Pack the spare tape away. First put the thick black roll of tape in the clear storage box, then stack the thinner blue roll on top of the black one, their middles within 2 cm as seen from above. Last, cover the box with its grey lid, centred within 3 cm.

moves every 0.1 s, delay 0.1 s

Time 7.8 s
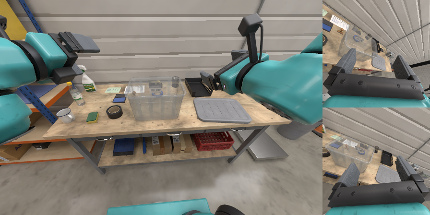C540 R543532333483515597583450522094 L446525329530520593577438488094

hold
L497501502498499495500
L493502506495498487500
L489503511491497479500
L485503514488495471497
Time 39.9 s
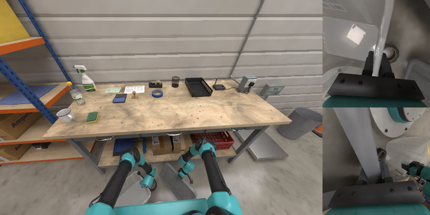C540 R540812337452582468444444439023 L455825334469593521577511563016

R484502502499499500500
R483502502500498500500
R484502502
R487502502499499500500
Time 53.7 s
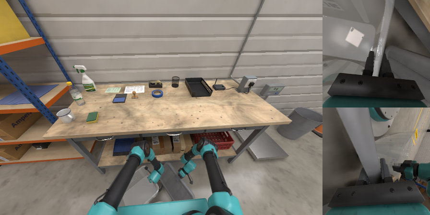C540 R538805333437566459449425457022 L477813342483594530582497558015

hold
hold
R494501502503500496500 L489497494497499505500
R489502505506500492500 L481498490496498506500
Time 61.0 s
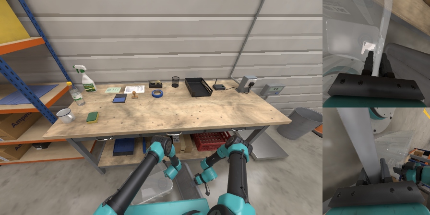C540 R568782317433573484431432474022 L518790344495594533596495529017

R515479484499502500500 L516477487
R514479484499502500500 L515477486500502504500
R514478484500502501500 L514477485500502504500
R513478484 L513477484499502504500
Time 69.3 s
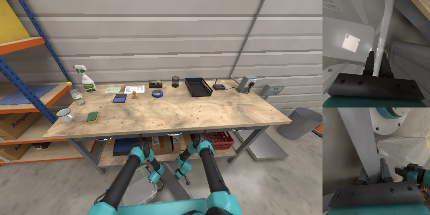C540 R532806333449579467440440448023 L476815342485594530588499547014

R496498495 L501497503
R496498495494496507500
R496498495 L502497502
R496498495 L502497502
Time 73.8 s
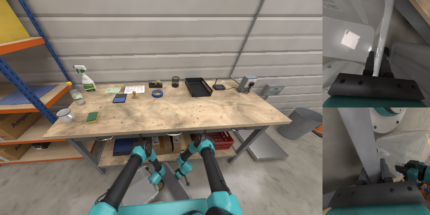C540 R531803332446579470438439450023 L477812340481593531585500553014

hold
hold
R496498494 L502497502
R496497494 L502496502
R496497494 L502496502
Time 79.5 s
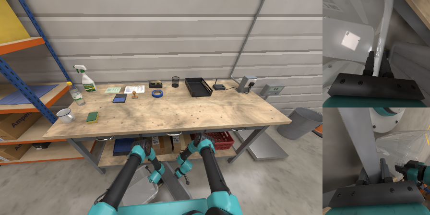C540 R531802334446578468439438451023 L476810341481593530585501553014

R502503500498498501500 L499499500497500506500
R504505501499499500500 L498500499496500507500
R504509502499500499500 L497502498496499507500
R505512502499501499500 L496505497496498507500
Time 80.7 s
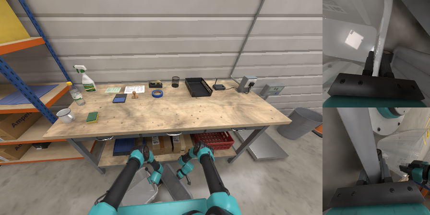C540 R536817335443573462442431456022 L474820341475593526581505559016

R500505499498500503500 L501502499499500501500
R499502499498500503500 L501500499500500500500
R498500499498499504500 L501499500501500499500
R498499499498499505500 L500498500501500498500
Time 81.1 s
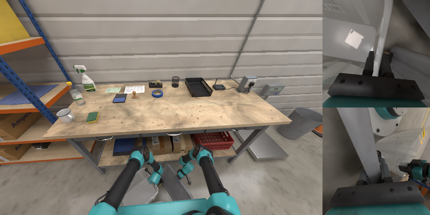C540 R537818335441570460443429459022 L474822341478593528581501559015

R498498498498498506500 L500497500501500499500
R499498498497498506500 L501497500500500499500
R498498498497498506500 L501498501500500499500
hold
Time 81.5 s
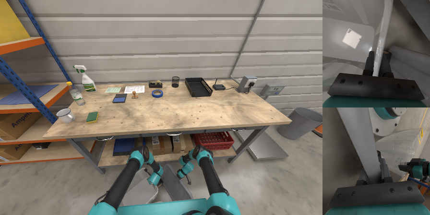C540 R537818336440569459445427460022 L474821341480593530581499559014

hold
R498497497 L501498501500500499500
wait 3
R498497497 L501497501
R498495497497497506500 L501496501
R497493497 L502494501501500499500
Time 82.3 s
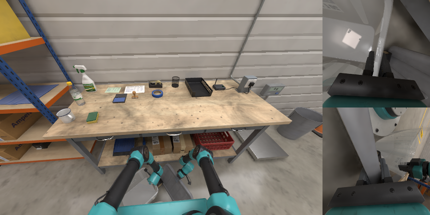C540 R537818335440569459445427459022 L474821341480593530581498559014

R497491497 L502492501
R497489496 L501490501
R497488496497497507500 L501488501
R497488496 L501487501499499500500
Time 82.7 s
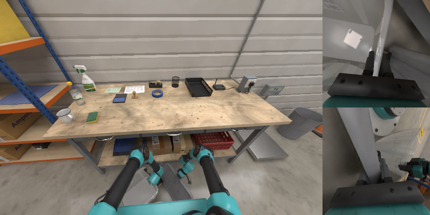C540 R537816336440569460444428459022 L474819341481593531581497558014

R497488497 L501487501
R496487496 L502488500
R496488496 L502489501
R497489497 L501489501
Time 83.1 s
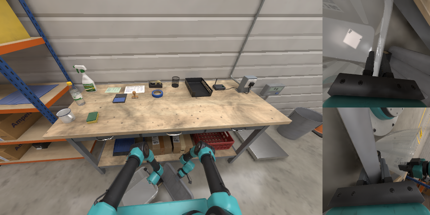C540 R537811336440569460444428459022 L474815341481593531581497559014

R497492496 L501491501
R497494496 L502494500
hold
L501497501
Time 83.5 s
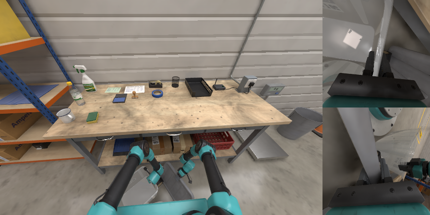C540 R537809336440569460444428459022 L474812341481593531581497558014

L501497501
R497497496
hold
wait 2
R499496495497498507500 L504496501
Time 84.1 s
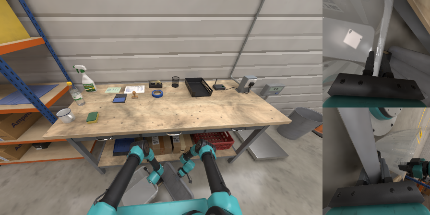C540 R537808336440569460444428459022 L474812341481593531581497558014

R503495494 L508495501499500500500
R507494494496499507500 L512494501499501500500
R510493493497500507500 L515492502500502500500
R513491492497500507500 L519491503500502500500
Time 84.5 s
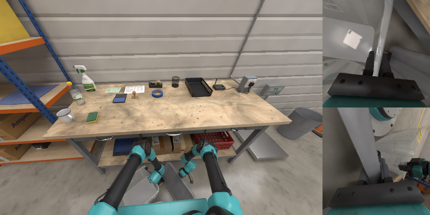C540 R541807334439569461444427461022 L478810341482593531582497557014

R517489491497501507500 L522490502499503500500
R518488490497501507500 L524488502499503500500
R519488490498501507500 L525488503500503500500
R520488490498501507500 L526488503500503500500
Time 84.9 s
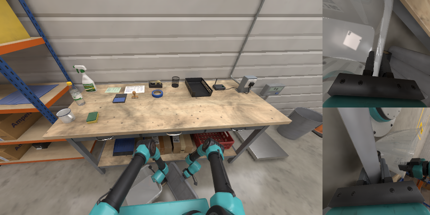C540 R549804332437569464442427463022 L486807342483593532585497553014

R520488490497502507500 L526488503500504500500
R519488490497502507500 L526488502499504500500
R519487490498501507500 L526487502499504500500
R519487490498501507500 L526487502500504499500
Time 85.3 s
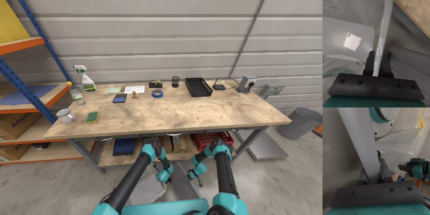C540 R560799328435569468440427467022 L498802342485594532588498547014

R519487490498502507500 L526487503500504499500
R518487489498502507500 L526487502499504500500
R518487490498501507500 L526486502499503500500
R517487489499502507500 L526487501500504500500
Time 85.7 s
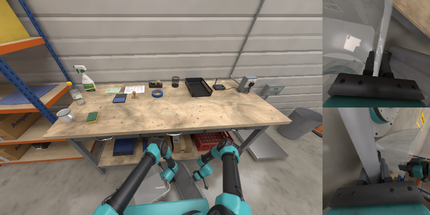C540 R568795325433568471438427471022 L507798342487594533591498542014

R517486489499502507500 L526486502500504499500
R517486489499502507500 L526486501499504499500
R517485489499502508500 L526485501499504500500
R516485489499502507500 L525485501500505500500
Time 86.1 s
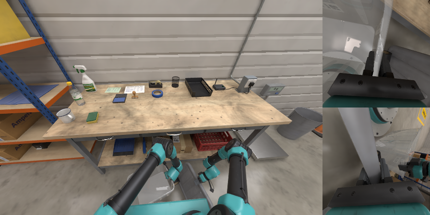C540 R578790321431569476436427475022 L518793343490594533593497536014

R516485489499502507500 L525485502500505500500
R515485488498502507500 L524484501500504500500
R514484487499502506500 L525483500500504500500
R514483487499503506500 L524482501500505500500
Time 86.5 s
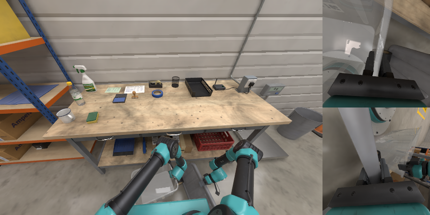C540 R587783317429568482435427480022 L529787342493594534596497528014

R513482486499503507500 L523482501500505500500
R512481486499503507500 L523481500500505500500
R509480485499503506500 L521480499500505500500
R507480485499503507500 L519479498500505500500
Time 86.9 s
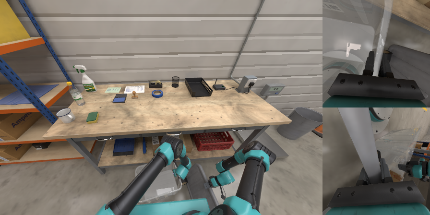C540 R593777312428568488433427485022 L537781342496594533598497520014

R505481486499502507500 L516481498500504500500
R503483487500501506500 L514482498500503500500
R501485489500501506500 L511484498501502500500
R500488492 L508487498501502500500
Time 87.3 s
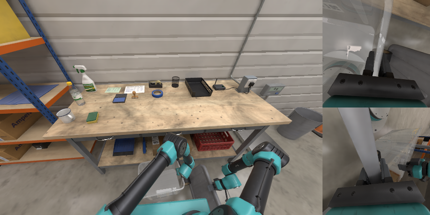C540 R596770307428569494432427490022 L543774341499594533599496513014

R498491495499498507500 L506490499500501501500
R497494497 L504493500
hold
hold
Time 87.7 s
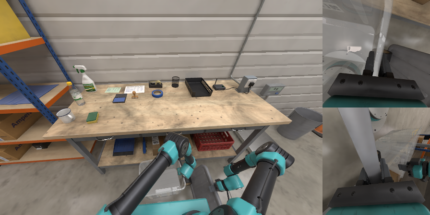C540 R597767305427569494432427491022 L545771340500594534599496511014

hold
hold
R496498498
R496496497500498507500 L502496500
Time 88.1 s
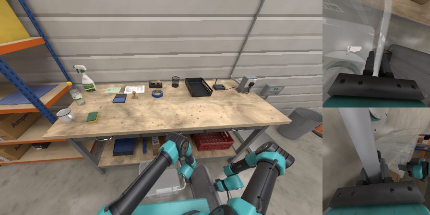C540 R597767305427569494432427491022 L545771340500594534599497511014

R497494496 L503493500500500501500
R498490494500499507500 L506489499500501501500
R500486492500500507500 L508486498
R501482491 L509482497501501500500
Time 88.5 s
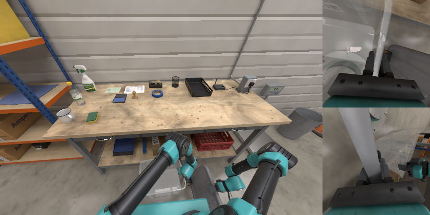C540 R598765303427568496432427493022 L546769340500594533600497509014

R501479490501499507500 L510478496500502500500
R502474489501500507500 L511473495500502500500
R502470488500500507500 L512469493500502500500
R503467488 L511466492500502500500
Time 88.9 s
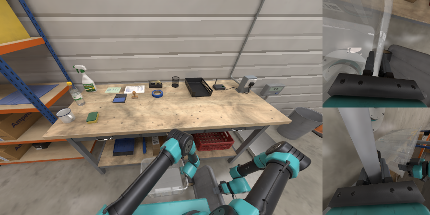C540 R600754299427568499432427496022 L550758337501594533600497506014

R503463488501499506500 L511463492
R503462488501498506500 L510461492
R503462489 L508461491
R502462491 L506461491
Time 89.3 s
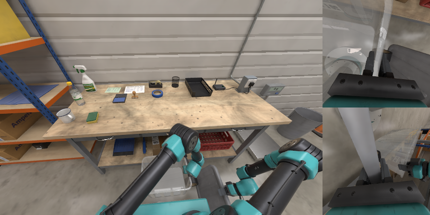C540 R603741294427568500432427496022 L553745333501594533600497505014

R501461492501496506500 L505460491501499500500
R500461492 L505460491
R500460492 L504460492501499500500
R500460494500496507500 L504460493501499500500
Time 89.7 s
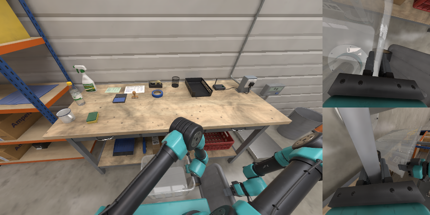C540 R605725291427568499432427495022 L555729329501594533600497506014

R498460495 L503460494
R497460495 L502460495501499500500
R497460495501497506500 L501459496
R496460496 L501459497500499500500
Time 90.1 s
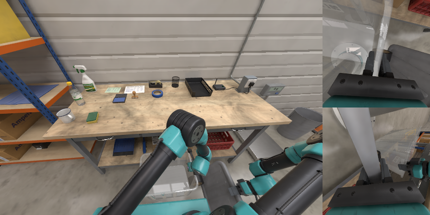C540 R606709289427568498432427495022 L555712326501594533600497507014

R495460496 L500460498
R495459497501497506500 L500459499
R495460498 L499459499
R494460498 L499459499
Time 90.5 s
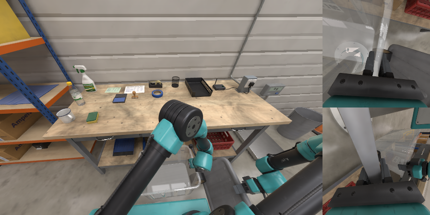C540 R605692288427568497432427494022 L555696325500595533600497507014

R494460499 L499460500
R494461499 L499460500
R494461499 L499460500
R494460499 L499459500501499500500
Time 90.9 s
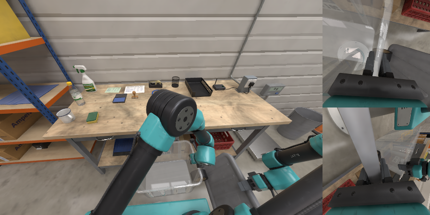C540 R604675288426568497432426494022 L553679325500594533600497507014

R495460499 L499459500
R495460499 L500459500
R495460499 L500459501
R495460499 L500459501
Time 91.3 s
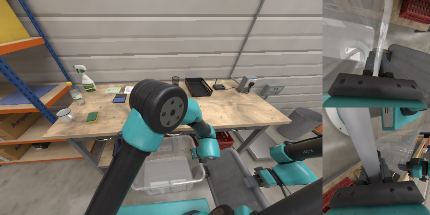C540 R603659288427568497432426494022 L552662325500594533600497507014

R496460499 L501460500
R496460499 L501459500
R496460499 L501459501
R497461499 L501459501
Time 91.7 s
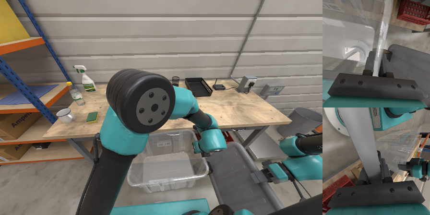C540 R602642288426568497433426494022 L552646325500594533600498507014

R497460499 L501459500
R497460500 L502459501
R497461501 L502459502
R497461502 L502459502
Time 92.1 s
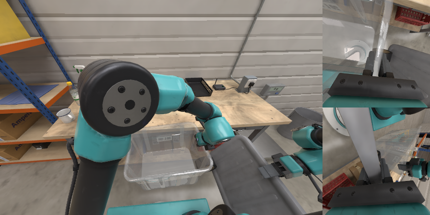C540 R602625288426568497433426494022 L552629325500594533600498507014

R497460502 L501459503
R497461503 L501459505
R496461506 L501460507
R496461508 L501460509
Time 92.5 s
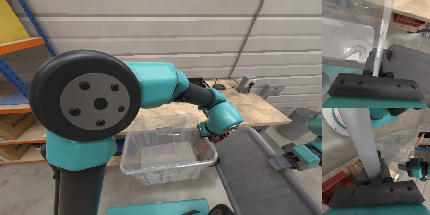C540 R602609290426567497433426494022 L552613327500594533600498507014

R497463510 L501461511
R496464514 L500462514
R496466518 L500464519
R495469523 L499468523
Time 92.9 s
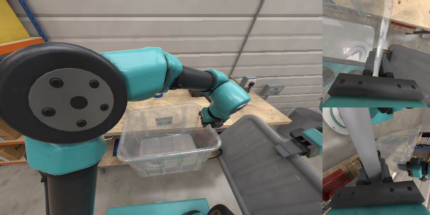C540 R602593295426568497433426494022 L552597332500594534600498507014

R494472527 L498471527
R492476530 L496475530500499499500
R491480532 L495478533
R490484533 L494483534
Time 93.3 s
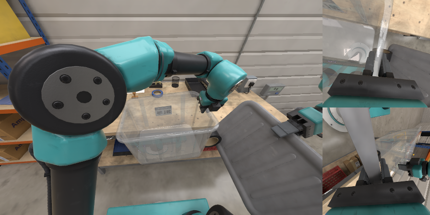C540 R600582307427568497432426494022 L550586344501594533600497507014

R488488535 L492486535
R487492535 L491490535
R487496536 L491494536
R487498536 L490497536
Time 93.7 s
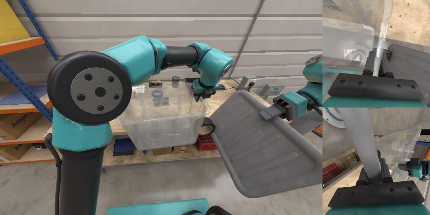C540 R597578322427568497432427494022 L547582360501594534600497506014

R486500536 L490498536
R486501536 L490500536
R487502536 L490500536
R487502537 L490501537
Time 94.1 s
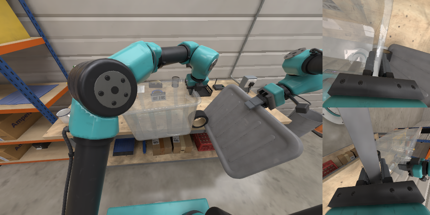C540 R592579338427568497432427494022 L542583376501594534600496507014

R487503536 L491501536
R487504536 L491502535
R487504536 L491502535
R487503535 L491502535
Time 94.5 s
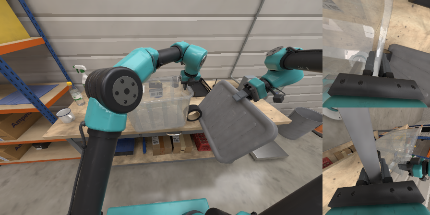C540 R588581354426568497433426494022 L538585392501594534600496507014

R487503533 L491502533
R488503530 L492502530
R489503527 L493501527
R491502522 L495501522
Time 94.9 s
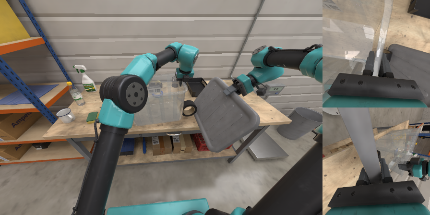C540 R584583368426568497433426494022 L534587406501594534600496507014

R492501518 L496500518
R493500514 L497499513
R494500510 L498498510
R495499506 L499497506500499501500
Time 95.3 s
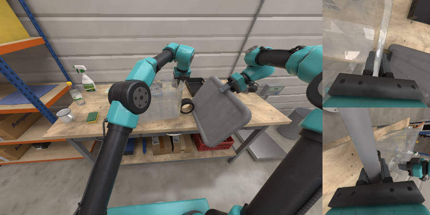C540 R582584376426568497432426494022 L532588413501594534600496507014

hold
hold
hold
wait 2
R497500500 L501498499
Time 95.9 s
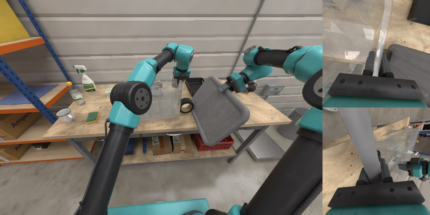C540 R582585377426568497433426494022 L532588415501594534600496507014

R497503500 L501501499
R497505499 L501503499
R497507499 L502505499
R497508499 L502506499
